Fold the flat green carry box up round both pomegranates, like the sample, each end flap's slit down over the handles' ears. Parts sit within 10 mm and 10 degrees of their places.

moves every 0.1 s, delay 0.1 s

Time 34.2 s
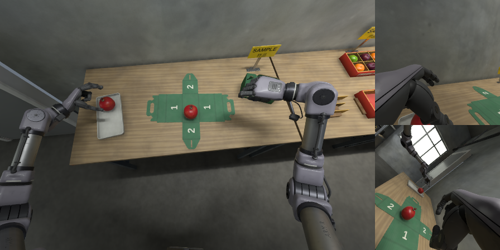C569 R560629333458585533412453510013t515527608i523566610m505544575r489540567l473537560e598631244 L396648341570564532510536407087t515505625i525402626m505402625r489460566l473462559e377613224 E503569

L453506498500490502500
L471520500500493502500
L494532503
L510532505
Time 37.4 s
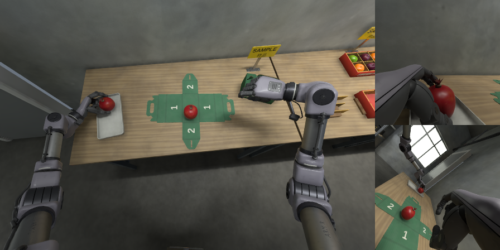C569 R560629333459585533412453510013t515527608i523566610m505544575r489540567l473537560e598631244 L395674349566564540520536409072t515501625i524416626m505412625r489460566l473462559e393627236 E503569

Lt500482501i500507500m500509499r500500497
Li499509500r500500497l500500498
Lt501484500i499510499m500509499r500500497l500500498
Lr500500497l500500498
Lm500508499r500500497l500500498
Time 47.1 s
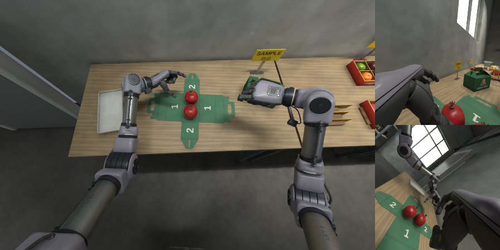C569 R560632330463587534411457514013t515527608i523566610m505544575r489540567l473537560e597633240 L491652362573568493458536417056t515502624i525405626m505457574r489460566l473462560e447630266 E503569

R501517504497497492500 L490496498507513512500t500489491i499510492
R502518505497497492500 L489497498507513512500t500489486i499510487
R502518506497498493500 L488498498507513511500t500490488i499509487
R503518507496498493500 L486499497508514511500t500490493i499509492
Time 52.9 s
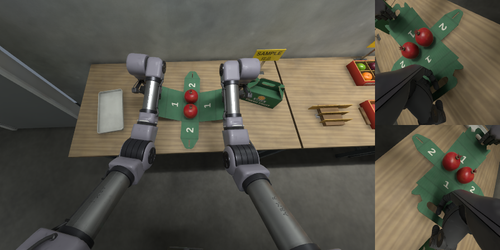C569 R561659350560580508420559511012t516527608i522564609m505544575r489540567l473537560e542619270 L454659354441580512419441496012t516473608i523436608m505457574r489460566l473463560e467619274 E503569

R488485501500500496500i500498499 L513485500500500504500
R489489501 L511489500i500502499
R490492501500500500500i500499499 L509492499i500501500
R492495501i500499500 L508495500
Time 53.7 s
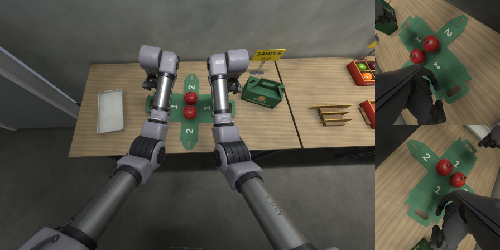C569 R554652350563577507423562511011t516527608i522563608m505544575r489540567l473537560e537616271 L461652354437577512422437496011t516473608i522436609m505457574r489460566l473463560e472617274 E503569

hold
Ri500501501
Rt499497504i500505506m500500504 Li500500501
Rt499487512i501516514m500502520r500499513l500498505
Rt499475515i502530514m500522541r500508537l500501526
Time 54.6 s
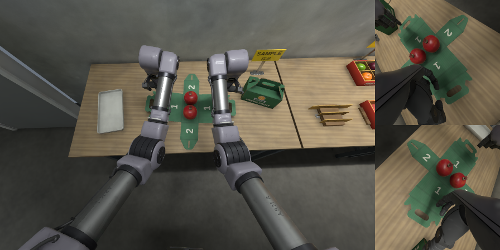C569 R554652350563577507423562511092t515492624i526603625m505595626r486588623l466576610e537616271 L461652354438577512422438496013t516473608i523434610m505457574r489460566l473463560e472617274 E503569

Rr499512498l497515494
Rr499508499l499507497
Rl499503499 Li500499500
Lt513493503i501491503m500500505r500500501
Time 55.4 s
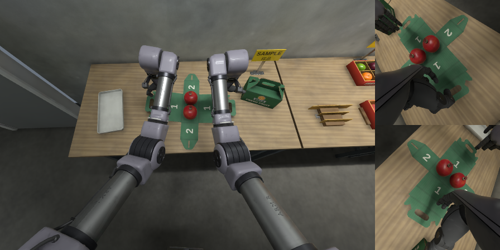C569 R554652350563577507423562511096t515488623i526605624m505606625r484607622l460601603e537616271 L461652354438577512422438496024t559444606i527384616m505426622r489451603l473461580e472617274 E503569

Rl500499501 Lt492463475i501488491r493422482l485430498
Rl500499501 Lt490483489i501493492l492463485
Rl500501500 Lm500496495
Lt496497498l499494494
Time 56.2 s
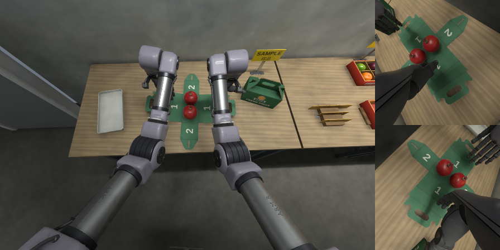C569 R554652350563577507423562511096t515488623i526605624m505606625r484607622l461601604e537616271 L461652354438577512422438496029t555396574i530356597m505346602r480355597l456379586e472617274 E503569

hold
Li500500499
Li500501500
hold
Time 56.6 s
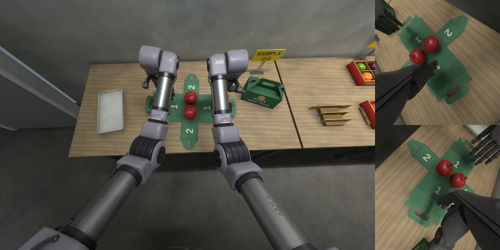C569 R554652350563577507423562511096t515488623i526605624m505606625r484607622l461601604e537616271 L461652354438577512422438496029t555396574i530357597m505346602r480355598l456378586e472617274 E503569

hold
Li500499500
hold
hold
hold
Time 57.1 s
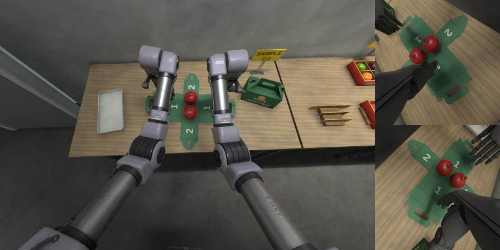C569 R554652350563577507423562511096t515488623i526605624m505606625r484607622l461601604e537616271 L461652354438577512422438496029t555396574i530356597m505346602r480355598l456378586e472617274 E503569

hold
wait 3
R506504501501502505500t500507501i499493501m500498500r500498500l501498501 L489501501500497498500
R512510501503504511500t500510501i499490501m500494500r501494500l501495502 L475502502500494495500
R520515500505505518500t500512501i499488501m500491500r501491500l501493503 L459504501500492493500
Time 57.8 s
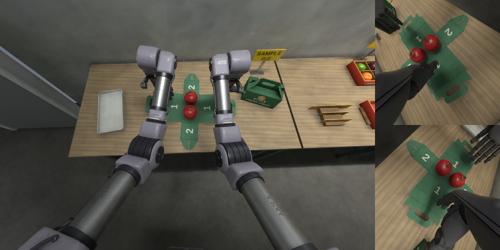C569 R556654350558581507419556514092t515494624i525598625m505604625r484604622l461597606e541618271 L457653354440579510420440493029t555396574i530356597m505346602r480355598l456378586e468617275 E503569

R523517498506504523500t500511500i499490500m500490500r501490500l501494503 L449506500500490491500
R523516496506503524500t500511500i499490500m500489500r501490500l501494502 L447508497500491489500
R520513495506501525500t500511500i499490500m500489500r501490500l501493501 L449509495499492488500
R514509493505499524500i499494500m500489500r501489500l502491501 L455510492498494489500
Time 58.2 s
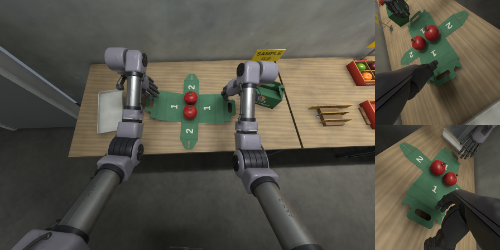C569 R564661349527595513405524521064t515508624i524585625m505590625r485591622l464587609e559626266 L435656353452588502414453482029t555396574i530356597m505346602r480355598l456378586e449621275 E503569

R511506492505498523500t500506500i499494500m500489500r501489500l501495500 L460510490498495489500
R506502492504498522500t500504500i500495500m500495500r500495500l501497500 L467511488498497488500
R502498492504498521500t500504500m500495500r500495500l501497500 L473512487497499488500
R497495493504498521500t500504500m500499500 L481513486497501487500
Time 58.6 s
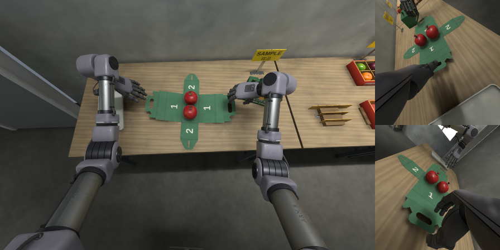C569 R566662346495598519402492519050t515514624i523579625m505580625r486581622l465580610e575630259 L421661348467594497408467479029t555396574i530356597m505346602r480355598l456378586e431623272 E503569

R494494496504498521500t501514498i499493499m500496499r500497500 L489515486498501486500
R495501497504498521500t500499500i500499500m500499500 L495521488500500484500
R497511498504499522500t499497500m500499500 L499530492502498481500
R502521498505502521500 L501536495504495480500
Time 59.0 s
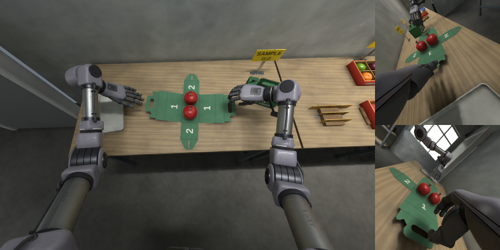C569 R562663345465591524409461515044t515518624i523576625m505578625r486578622l465579610e584630255 L420671343491600497403490479029t555396574i530356597m505346602r480355598l456378586e421625266 E503569

R507526499505505519500 L500538496506492481500
R510527500505507515500i500501500 L498537496506490484500
R510523500504508511500 L497533496505490488500
R505517501503506506500 L501527496503491492500
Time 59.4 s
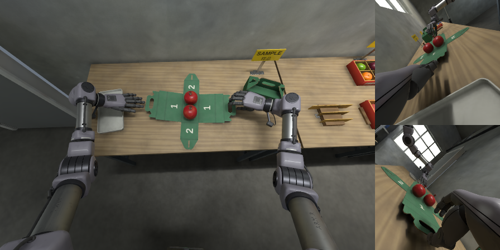C569 R565673345448578534422440520046t515516624i523577625m505578625r486578622l465579610e589630252 L420686341514599505407515467029t555396574i530356597m505346602r480355598l456378586e414628259 E503569

R496509501502502503500 L509521494502494496500
R489504501501500502500 L517512497502498497500
R486502501501500502500 L523504500502500497500
R489500500 L527498500501500497500
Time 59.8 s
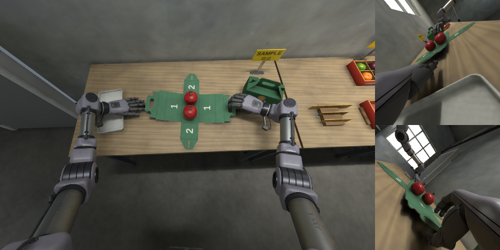C569 R563675346446576536425437520046t515516624i523578625m505578625r486578622l465579610e588631252 L425692340519598508410521462029t555396574i530356597m505346602r480355598l456378586e415631256 E503569

R493497498 L526495499
R496488498 L523491498500500499500
R495479500t500499500i500501500m500501500r500501500l500501500 L519487499
R494474502 L514485500
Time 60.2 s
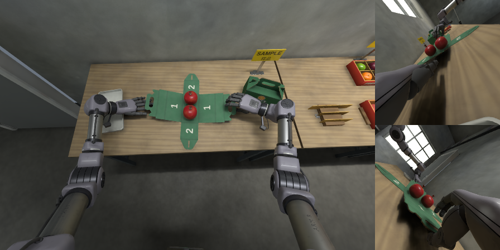C569 R559671345445575537425436520047t515516624i523578625m505578625r486578622l465579610e587633249 L436688340521597509410523462029t555396574i530356597m505346602r480355598l456378586e420635252 E503569

R493473503500499501500t500498500i500502500m500502500r500502500l500502500 L512484501
R491472503501498501500t500497500i500502500m500502500r500502500 L510483501
R489472502501498500500t500498500 L509483500
R486473500500497500500t500496500i500503500m500503500r500503500l499503500 L509482499
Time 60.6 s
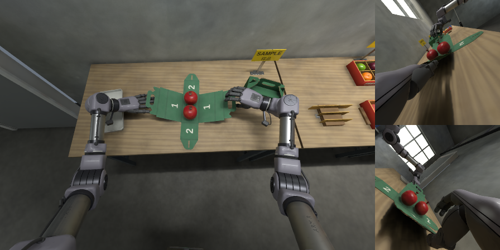C569 R556659346445575536425436518052t515513624i523580625m505580625r486580622l465580610e587634249 L441681340521597509410523462029t555396574i530356597m505347602r480355598l456378586e421637250 E503569

R484475499499496499500t500498500i500502500m500502500r500502500l500502500 L510481499
R483476500499496499500t501495500i500505500m500504500r500504500l499504500 L512482499i500503503
R481476500499496499500t501498500i500502500m500501500r500501500l500501500 L514483500
R480478500500495498500t501495500i500504500m500504500r500504500l499504500 L514486499i500499498
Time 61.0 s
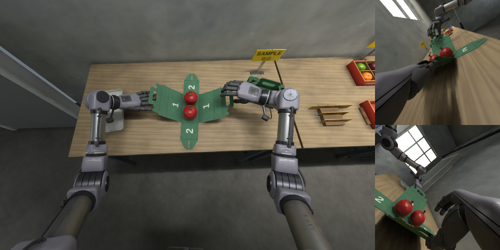C569 R548649346444576532423437514061t515508624i524584625m505584625r486584622l464584610e583634251 L446673339521597509410523462028t555396574i530359600m505347603r480355598l456378586e423638250 E503569

R479479500500495498500t501498500i500501500m500502500r500502500l500501500 L514489499
R477480501499495498500t501496500i500504500m500505500r500505500l499503499 L515490500501500499500
R476482501499494497500t500499501i500502500m500502500r500502500l500501500 L517491500i500498498
R475485500499493496500t500496500i500505500m500504500r500504500l499504499 L518492500501500498500
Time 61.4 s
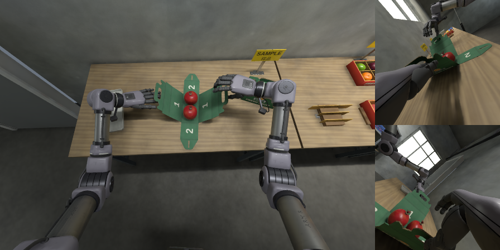C569 R539640346444579527420441508070t515503624i524587625m505588625r486588622l463588609e576632256 L452669339522597509410524462029t555396574i530358598m505347602r480355598l456378586e427639250 E503569

R473487500499494496500t500499500i500502500m500502500r500502500l500501500 L519493500501500498500
R471488500499494496500t501497500i500504500m500505500r500505500l499503499 L518495500
R472488500499494496500i500502500m500503500r500502500 L518497499501500499500i500499499
R473488500500494495500t501496500i500505500m500505500r500505500l499505498 L519499499501500498500
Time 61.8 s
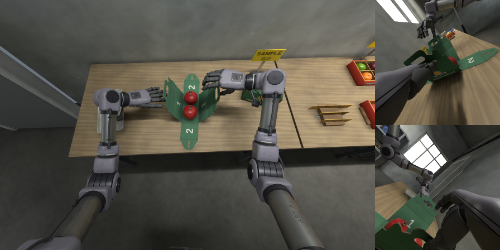C569 R527635345447582521416446501078t515498624i525591625m505592625r485592622l463591608e566630261 L460666339524597511411526463029t555396574i530357597m505347602r480355598l456378586e433640249 E503569

R472489499500494494500t500499500i500502500m500502500r500502500l500502499 L520501498500501497500i500499499
R471492499500493493500t500497500i500505500m500504500r500505500l499504498 L521503498500501497500
R470495499500493492500t500499500i500502500m500502500r500502500l499503499 L522505499501500497500
R476498499500495493500t500496500i500505500m500505500r500505500l499506497 L519506499501500497500
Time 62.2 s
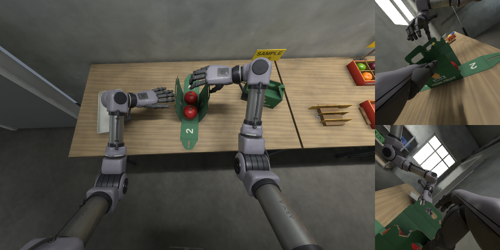C569 R515632345454587516411455493087t516494624i525596625m505596625r485596622l462592608e553626266 L469668339528595511412530463030t555396574i530356596m505347602r480355598l456378586e439642248 E503569

R483501499500497494500t500494499i501507500m500507500r499507500l498507497 L514506499501500498500i500501500
R491501499t500492497m500509500r499508500l498507496 L508504500501500499500
R497500500500499499500i501505499r499506500l498507496
hold
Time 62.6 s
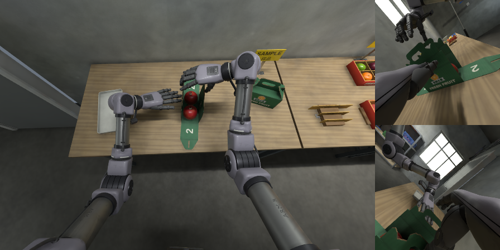C569 R510632344458590515409460490096t515486621i526604625m505605625r484605622l461598605e547624267 L473669339530594513413533464029t555396574i530357596m505347602r480355598l456378586e442642248 E503569

Rt500501500l499504498 Li500499499
Rt500503501m500501500
Rt500506502
Rt500507502 Li500501501
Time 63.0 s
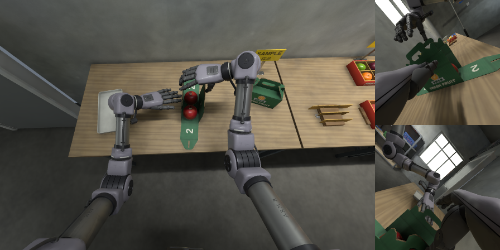C569 R510632344458590515409459490096t515487622i526605624m505606625r484606622l460602603e547623268 L473669339530595513413533464029t555396574i530356596m505347602r480355598l456378586e442642248 E503569

Rt500507502
Rt500504501
hold
Rt501500500
hold
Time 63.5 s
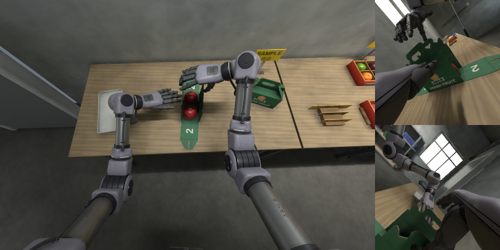C569 R510632344458590515409459490096t516492623i526605624m505606625r484606622l460602603e547623268 L473669339530594513413533464029t555396574i530357596m505347602r480355598l456378586e442642248 E503569

hold
Li500500501
hold
R499501500500500499500t500501500 Li500501502
R494502502499499497500 Li500501501
R489505505498498494500t500504501i500498500m500497500r500497500l500498501 Li500500501
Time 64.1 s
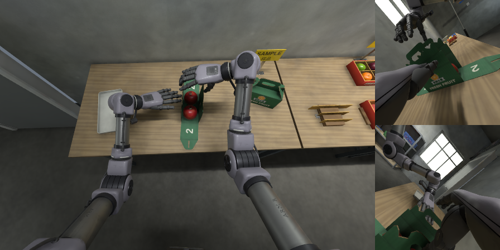C569 R509632345460591514408461490096t516492623i526605624m505606625r484606622l460602603e546623268 L473669339530594513413533464029t555396574i530357598m505347602r480355598l456378586e442642248 E503569

R488509507497497490500t499503501i500499500m500498500r500499500l500499501
R490514506497497487500t499504502i500497501m500496500r500497500l501497501 Li500499499
R494517505498496487500r500498500
R498516503499496489500t499504502i500495501r500499500 Li500501500
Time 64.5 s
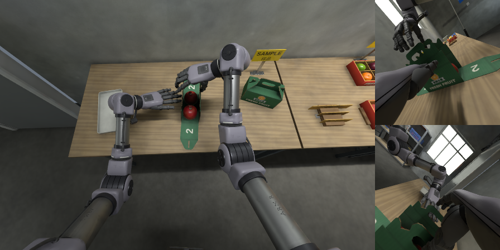C569 R506637347473596509404474487094t515494624i526603625m505603625r484603622l461598605e541617271 L473669339530595513413533464029t555396574i530357598m505347602r480355598l456378586e442642247 E503569

R500513501499497492500t500501500m500496500r500497500l500501500 Li500501500
R501510500500499494500t500507501i500498501m500498501r501494500l500499500 Li500499499
R500508499
R499506499500500498500t500507501i500497501m500499501r500496500
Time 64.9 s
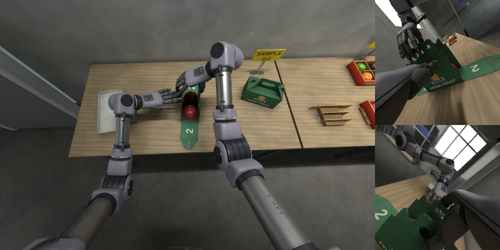C569 R506643347484598508402485484085t515500626i525600626m505600626r485597622l462595607e537614273 L473669339530595513413533464029t555396574i530356597m505347602r480355598l456378586e442642248 E503569

R500505500500500497500t500505500i500495501m500498500
R500504501t500504500
R500505501501501498500t500503500
R500505501t500504500i500498500m500498500r500499500l500499501
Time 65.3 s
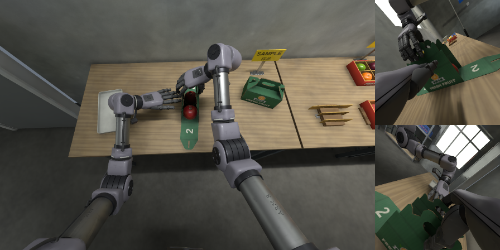C569 R506645347487599508402488484077t515504626i525595627m505598626r485596622l462595606e536614273 L473669339530595513413533464029t555396574i530356597m505347602r480355598l456378586e442642248 E503569

R500504501500500499500t500506500i500497500
R501503501500500499500t500507500i500496500m500497500r500498500
Rt500507500i500496500m500497500r500498500l500498501 L499500500
R500502500t500507500i500495500m500496500r500497500l501497501 L497500498
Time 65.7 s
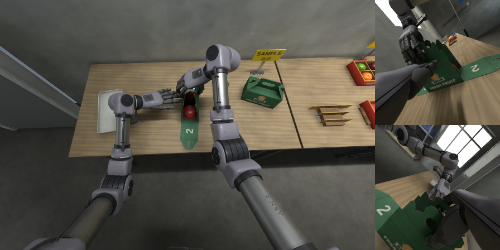C569 R507646348488599508402490484067t515511626i524591627m505595626r485594622l462593607e536614273 L473669339530595513413533464029t555396574i530356597m505347602r480355598l456378586e442642248 E503569

R500502500500500499500t500508499i500494500m500495500r500497500l501497501 L492499496
R500502500t500508498i500494499m500495499r500496500l501497501 L487499494500500499500
R500502500t500510498i500492499m500494499r500495500l501496501 L483499491
R500502500t500513497i500488498m500491499r501493500l501493501 L482499489
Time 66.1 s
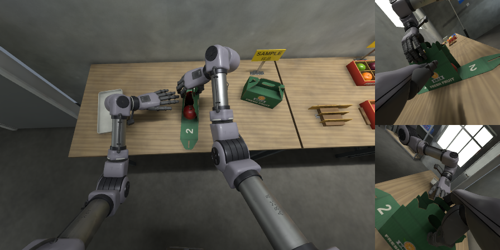C569 R507647348489599508402491484052t515519624i524584626m505589625r485589622l463589609e536614273 L468669336531594513413533464029t555396574i530356597m505347602r480355598l456378586e436643245 E503569

Rt501514497i499487498m500489499r501491500l502491500 L484500488
R500501500t501514497i499487498m500488499r501490500l502491500 L487502488500500501500
R501501500501500499500t501513497i499488498m500489499r501489500l502491500 L490504488
R501501500t500513497i499489498m500491500r501490500l502492500 L493506488499500501500
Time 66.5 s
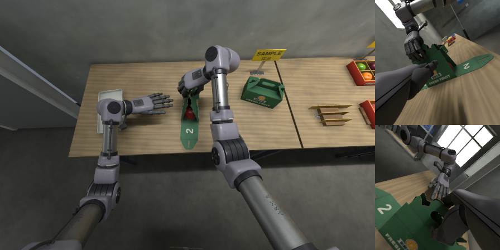C569 R507647348490599509402491484026t515532622i523572625m505575624r487577622l466577609e535614272 L462669331530595513413533464029t555396574i530356597m505347602r480355598l456378586e430644240 E503569

R500501500t501513496i499488497m500493499r501492500l501493500 L494506487499501502500
R500501501t501514496i499487497m500494499r501494500l501495500 L494506487500501502500
R500502501t501516495i499486496m500495499r500496500l501496500 L494506486500501502500
Rt501516495i499485497m500496500r500497500l501497500 L494507484499502502500
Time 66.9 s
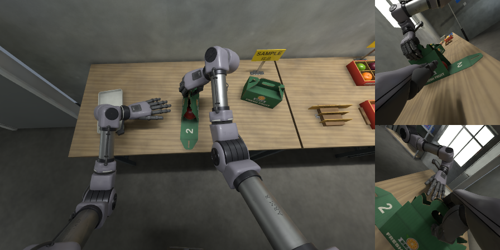C569 R507648348490599509402492484018t514535622i522569624m505567623r487569622l467570609e535614272 L460672326528595512412530464029t555396574i530356597m505347602r480355598l456378586e428645236 E503569

R500502500t502517494i499484496m500495499r500497500l501497500 L494509481499502502500
R500502500t503518493i499484496m500494499r500497500l501497500 L494512477500502502500
R500503500t503519493i499483495m500494499r500497500l501497500 L494514473499503503500
Rt503520492i499483495m500494499r500497500l501497500 L495514471499504503500
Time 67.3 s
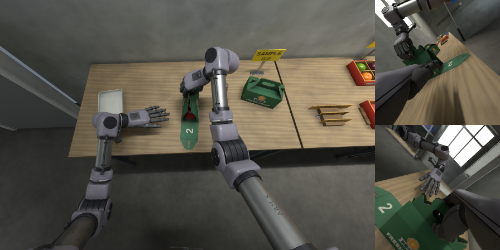C569 R507649348490599509402491484010t513539621i522565624m505563623r488565622l468566609e535614272 L457676317525596511410527467029t555396574i530356597m505347602r480355598l456378586e425646228 E503569

R500502501t504520491i499483494m500494498r500497500l501497500 L496514470499504503500
R500503500t504521491i499482494m500493498r500497500l501497500 L498515467499505502500
R500503500t505521491m500493498r500497500 L499516466498505502500
Rt506522490i499483494m500493498l500498500 L500516466498505502500
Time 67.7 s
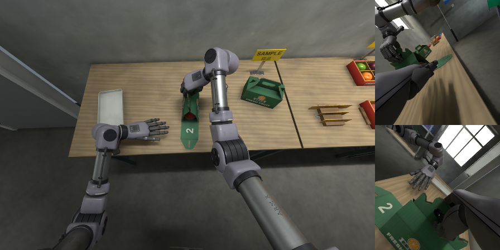C569 R507650348490599509402492485000t512544621i522559623m505558622r488561622l469562609e536614272 L456683302522597507406523473029t555396574i530356597m505347602r480355598l456378586e421647215 E503569

R500502500t506522489i499483493m500493497r500497500l501497500 L500512471499504501500
Rt506523489i499482493m500493497 L500508479499503501500
Rt506524488i499481492m500492497r500498500 L500504490
Rt507526487l500499500
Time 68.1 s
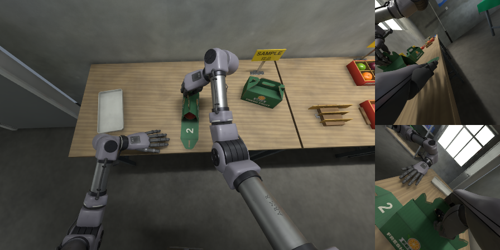C569 R507650348490599509402492485000t512544621i522559624m505557623r488558622l469559609e535615272 L456687292520598505405521477029t555396574i530356597m505347602r480355598l456378586e421647207 E503569

Rt507527486i498480491m500491496r500498500l500499500
R500502500t507528485i498479491m500490496l500498500 L500500500
R500501500 L500500500
R500499500t507529484i498478490m500489495 L500500501
R500495501500500500500 L499500503
R499488502t508530483i498477489m500488494r500498500l500499500 L498500504
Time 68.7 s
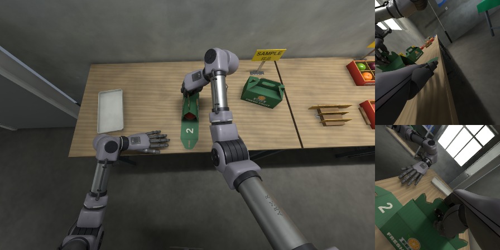C569 R507649348490599509402492485000t512544622i521559624m505557623r488556622l470557609e535614272 L456687293520598505405521477029t555396574i530356597m505347602r480355598l456378586e421647208 E503569

R498482504t508531482i498478490m500487493r501492497l500496499 L498500505
R496479507 L497500507
R495481508 L497500507
R497487506t509533481m500488494l499499500
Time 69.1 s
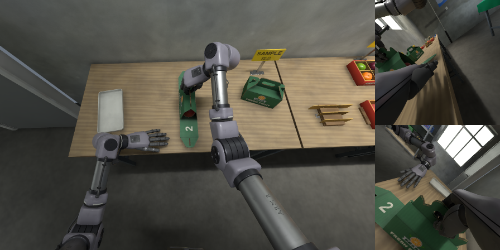C569 R506644349490599509402492485000t512543622i521557624m505556623r489555622l470555609e535612274 L455687294520598505405521477029t555396574i530356597m505347602r480355598l456378586e420647210 E503569

Rr500495498l498499500
Rt509533481i498480490l498499500
R500498500l498499500
Rt510533481l498499500 L502500500500499500500
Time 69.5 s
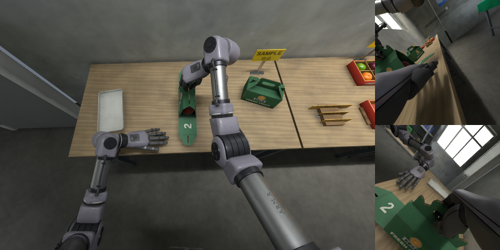C569 R506641351490599509402492485000t512543622i521557624m505555623r489554622l470555609e535609275 L455687295520598505405521477029t555396574i530356597m505347602r480355598l456378586e420647210 E503569

R500496501m500488493l497499500 L506499494500496499500
R500495500l500498500 L513500489500494499500
L522507491500495500500
L530513498
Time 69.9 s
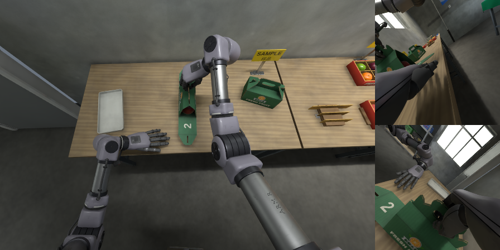C569 R505640351490599509402492485000t513543622i521557624m505555623r489554622l470554609e535609276 L457687293521598506406521472029t555396574i530356597m505347602r480355598l456378586e422648206 E503569

R501498501r500497498l499501500 L532512502
L531507502
L528504501
Rt509532482i498481491r500495498l500499500 L527502500
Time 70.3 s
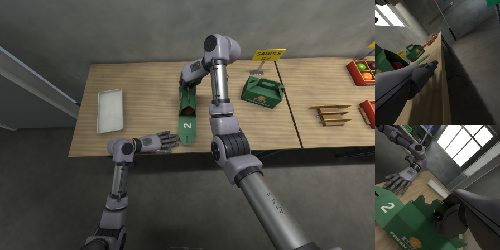C569 R505639351490599509402492485000t513543622i521557624m505555623r489554621l470555609e535609276 L472692293520598506407521471029t555396574i530356597m505347602r480355598l456378586e445651206 E503569

R500501501 L524500501
R501505501t509533482i498480491m500487493l500498499 L519499501
R500510501 L510500501
R499514500
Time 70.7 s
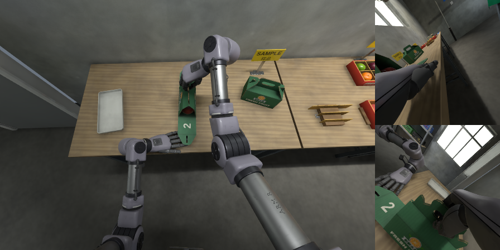C569 R506641351490599509402492485000t513543623i521557624m505555623r489554621l471554609e535609275 L481692293520598506407521471029t555396574i530356597m505347602r480355598l456378586e456651206 E503569

R499516500 L499500500
R500515500t510533481m500487492l499500500 L499499500
R501513500 L500498501r500502502
R501512500 L500497502
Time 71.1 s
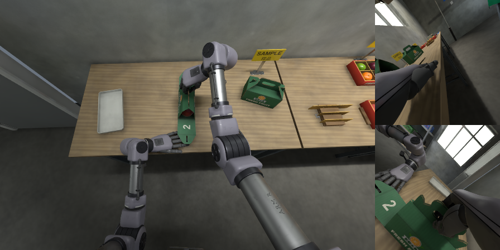C569 R505648351490599509402492484000t514543623i521557624m505555623r489554621l471554608e535611275 L481692293520598506407521471029t555396574i530356597m505347602r480355598l456378586e456651206 E503569

R502512500 L501495503r500501500
R502513499 L501494503r500499498
R502516499 L501493505500499499500r500498497
R503520499t507537476i498479490m500491497 L501492506r500498497
